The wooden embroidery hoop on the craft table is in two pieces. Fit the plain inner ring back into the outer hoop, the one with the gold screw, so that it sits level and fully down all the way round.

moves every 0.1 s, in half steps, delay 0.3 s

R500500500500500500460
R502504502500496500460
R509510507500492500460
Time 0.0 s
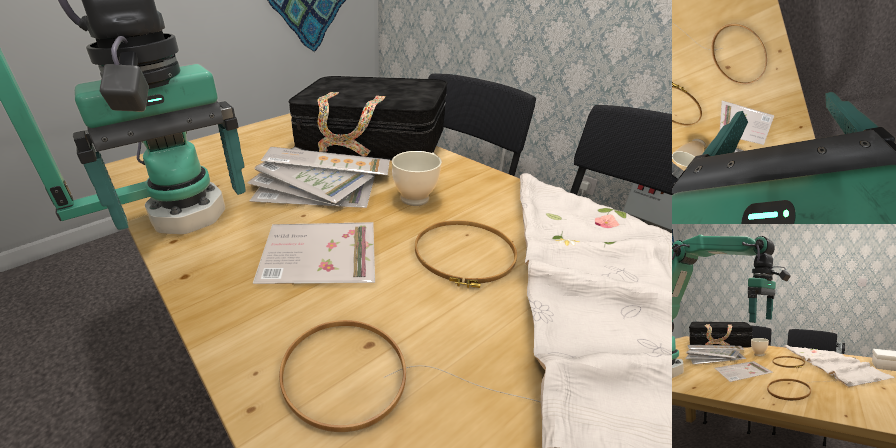C535 R456558344500600500413500450110

R518524513500482500460
R532540521500474500460
R544558531500464500460
R553572538500458500460
R560580543500454500477
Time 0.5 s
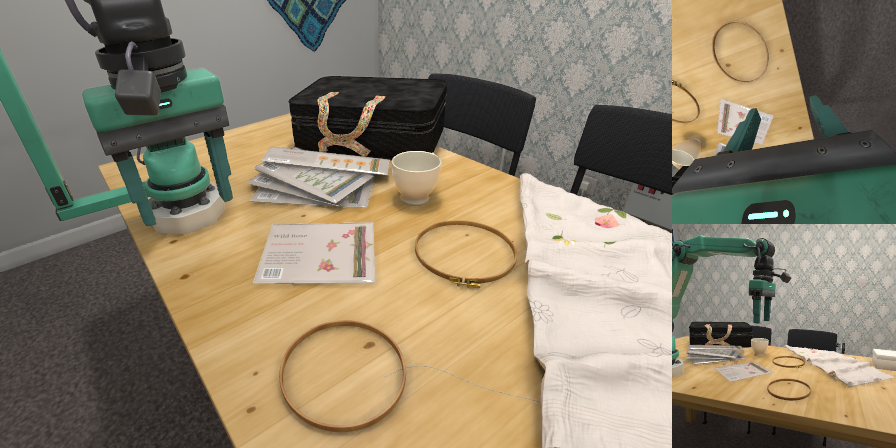C535 R457560345500600500416500446070

R564584544500452500500
R564586544500450500500
R562588544500450500500
R560590543500450500500
R560592541500450500500
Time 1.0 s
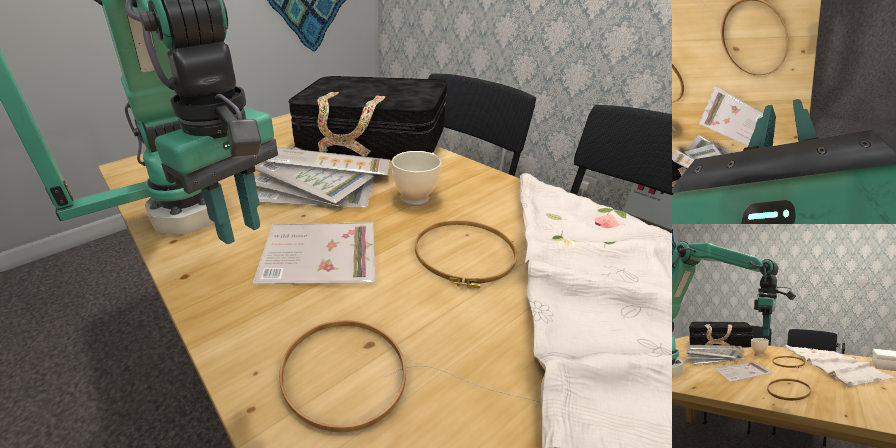C535 R468574352500600500434500425026

R557596539500450500500
R553598538500452500500
R548600534500452500500
R544602533500452500500
R539602528500450500500
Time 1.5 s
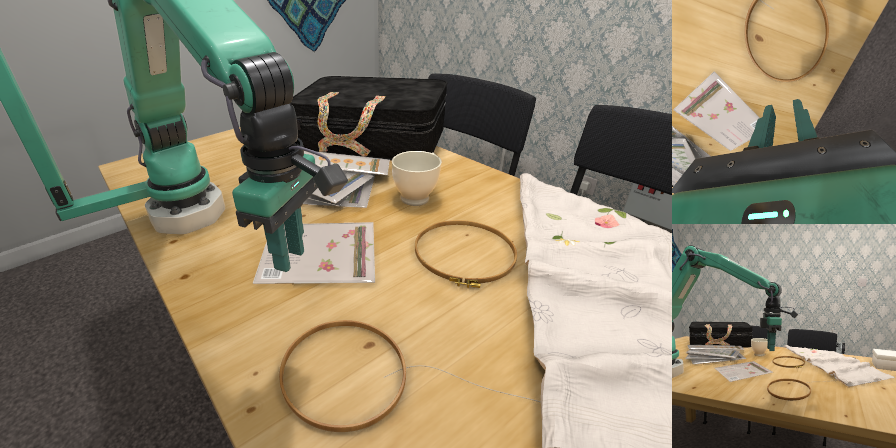C535 R479591359500600500462500407026

R535602525500450500500
R527594518500452500500
R521582515500454500500
R514564510500462498500
R509546507500470498500
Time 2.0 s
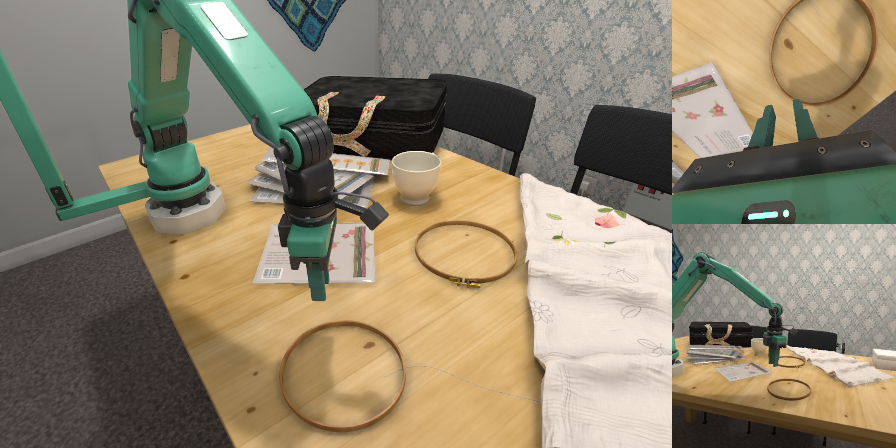C535 R487611365500600500494500400026

R505528503500480498500
R502514502500488500500
hold
R500502500500498500500
hold
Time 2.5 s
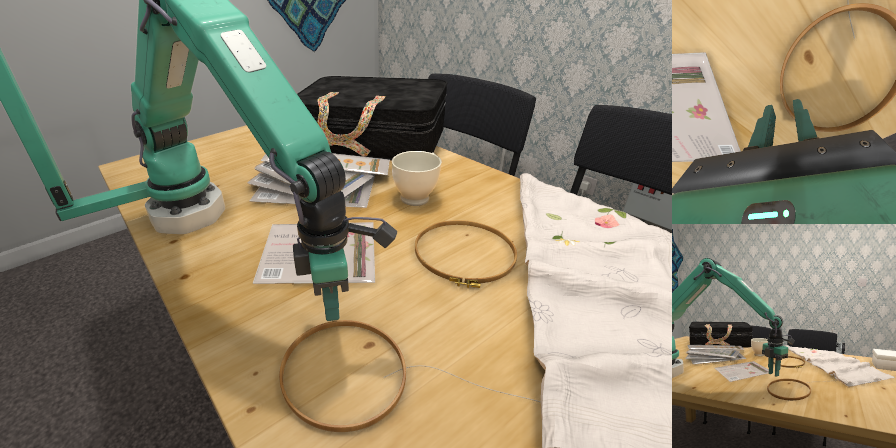C535 R489621367500600500516500401026

hold
R500502500
R500508500
R502518502
R502530502
R502538502
R500536500
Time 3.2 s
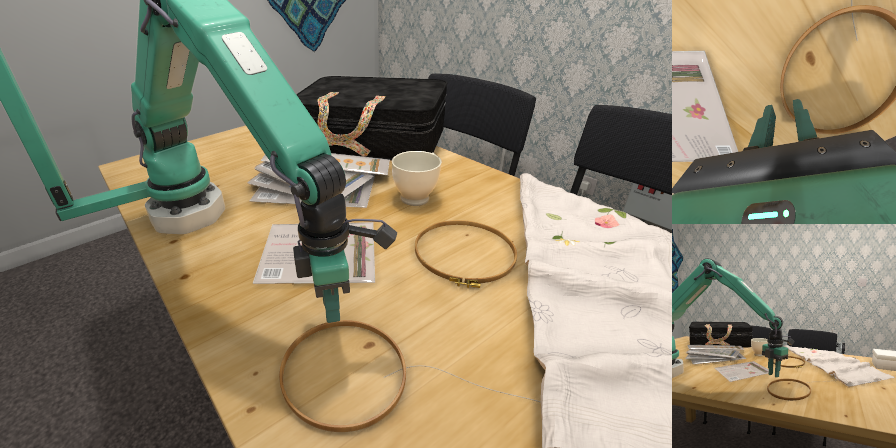C535 R490622367500600500517500402026

R500530500
hold
R500510500
hold
hold
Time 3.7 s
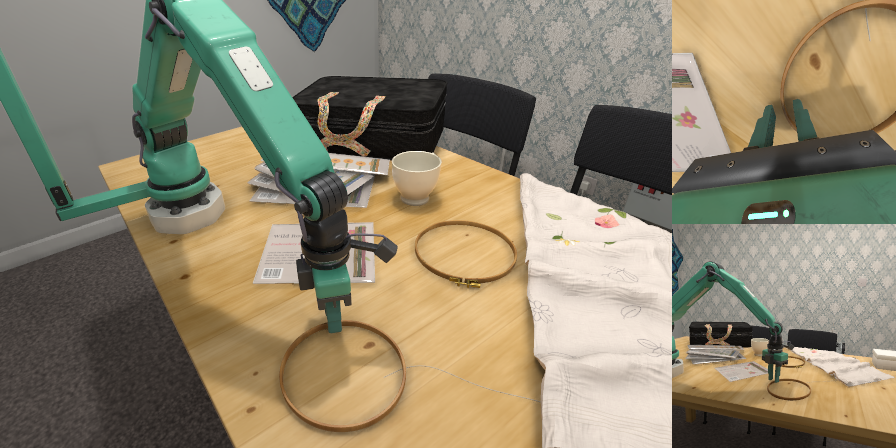C535 R490628367500600500517500402026

R500500500500500500474
hold
hold
hold
hold
hold
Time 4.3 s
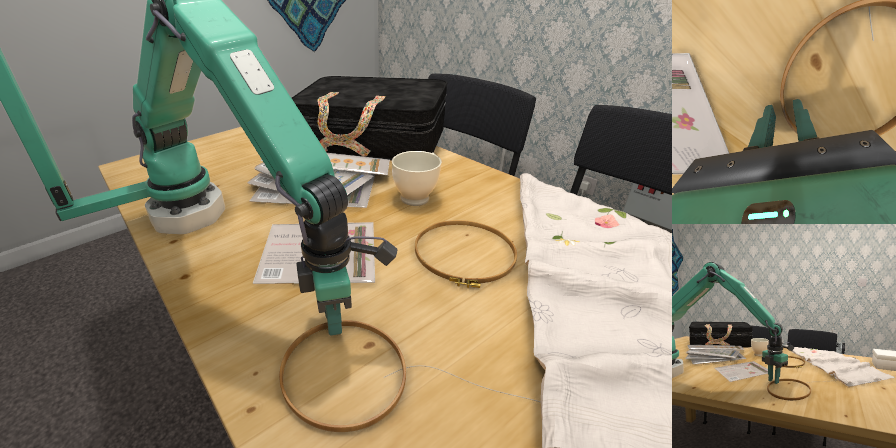C535 R490629367500600500517500402026

R500498500
R500488500
R500474500
R500456500
R500442500
R500444500
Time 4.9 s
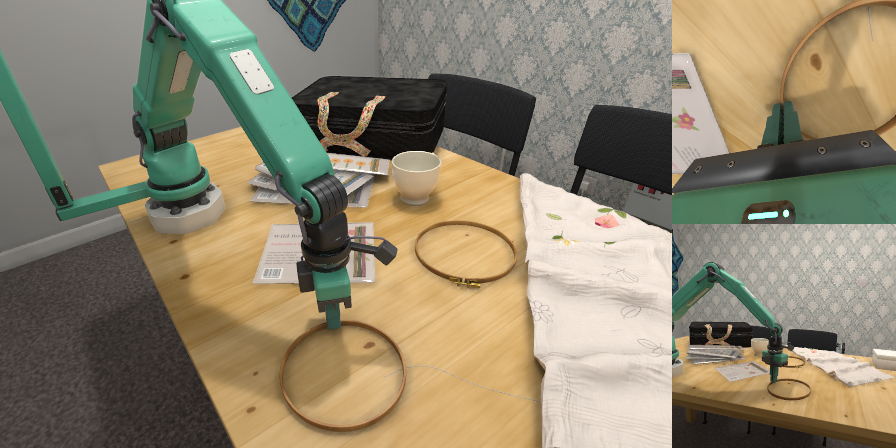C535 R490629367500600500517500402003

R500454500
R500470500
hold
hold
hold
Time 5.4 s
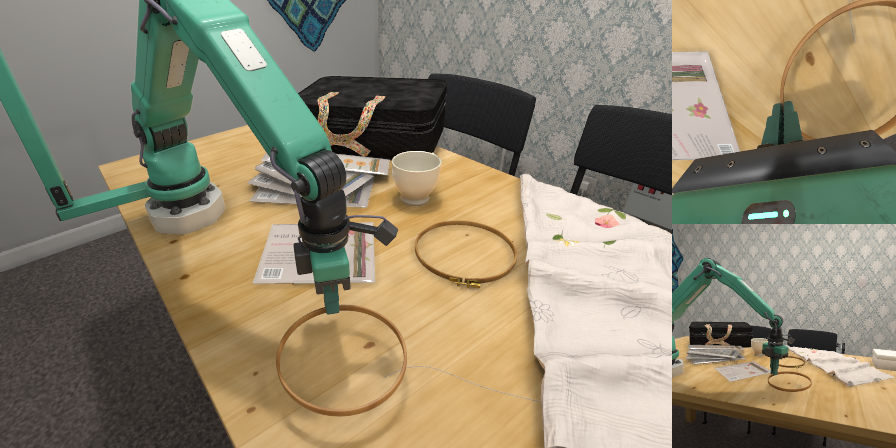C535 R490620367500600500517500402003

hold
R508494509500494500500
R516488522500488500500
R534480545500478500500
R552474564500470500500
R567474584500462500500
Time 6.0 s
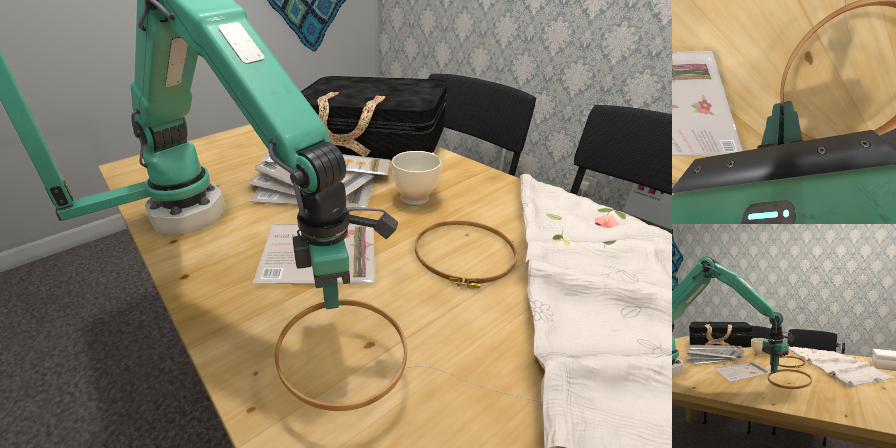C535 R490618367500600500518500402003

R577476596500456500500
R583480604500452500500
R583486608500452500500
R584492609500450500500
R586498611500450500500
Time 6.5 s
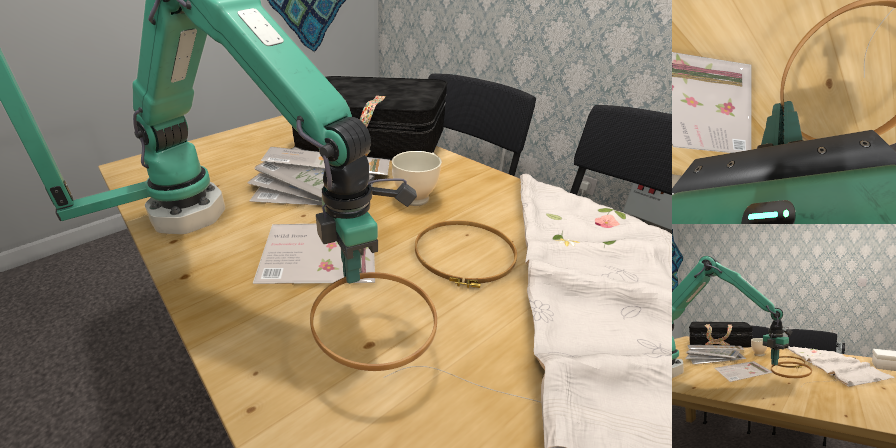C535 R499613379500600500536500407003

R586504611500450500500
R586508609500452500500
R583516608500452500500
R580526602500452500500
R570536589500454498500
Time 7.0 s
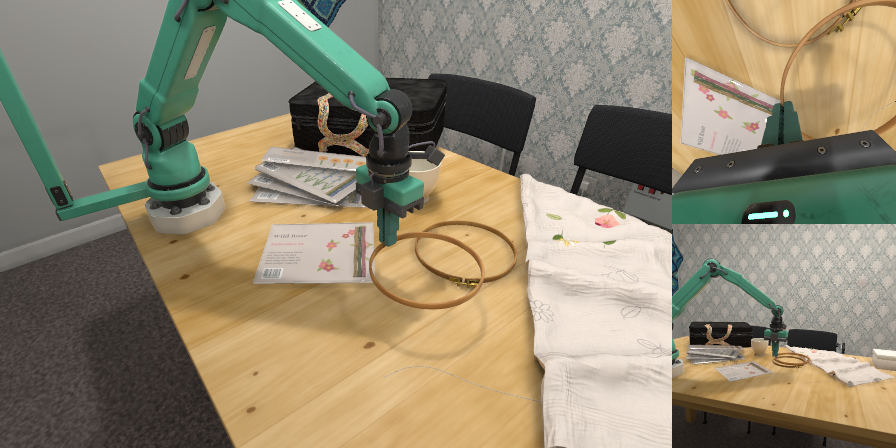C535 R516612399500600500564500423003

R557544571500456498500
R539542550500464498500
R524536532500472500500
R513524516
hold
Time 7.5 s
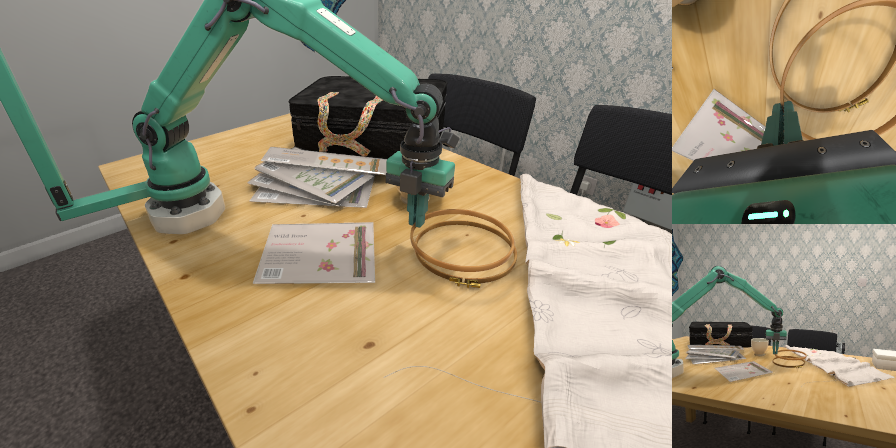C535 R530617417500600500585500447003

R502506502
hold
hold
R498510502
R496518503
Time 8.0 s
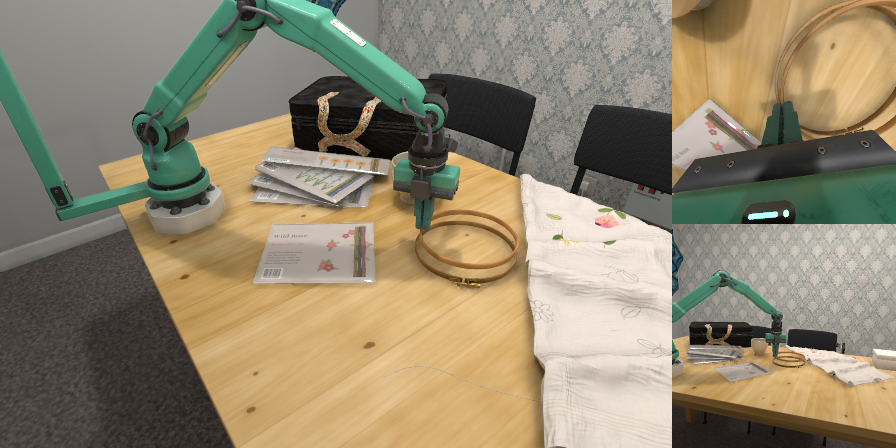C535 R533621421500600500591500457003

R497524505
R496526503
R498522502
R498518500
R500512500
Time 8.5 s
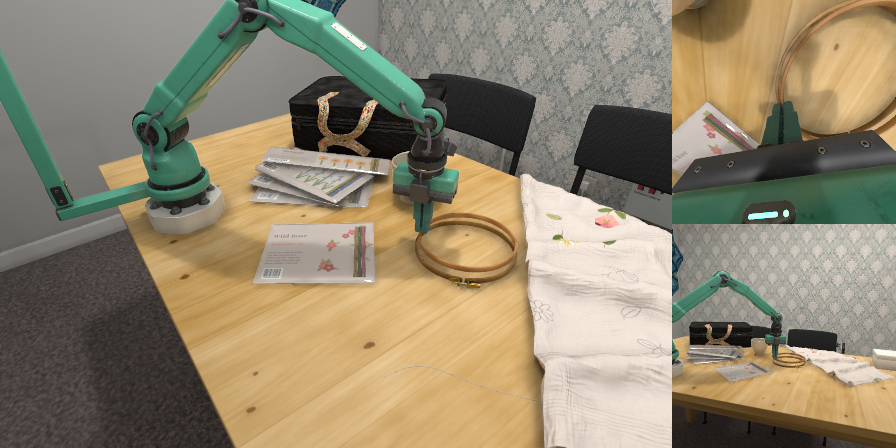C535 R533624422500600500591500458003

R500506500500500500512
hold
hold
hold
R500498500500500500509
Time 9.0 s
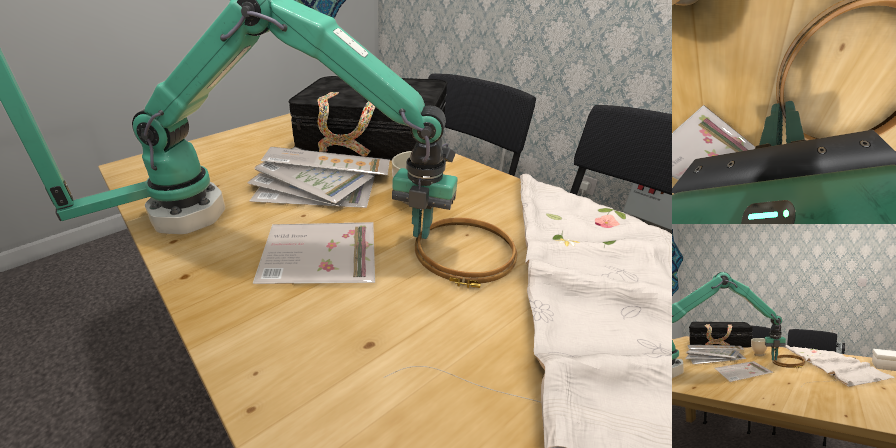C535 R533627422500600500591500457015

R500486500
R501474496
R514468475
R528472451500500500523
R544482424
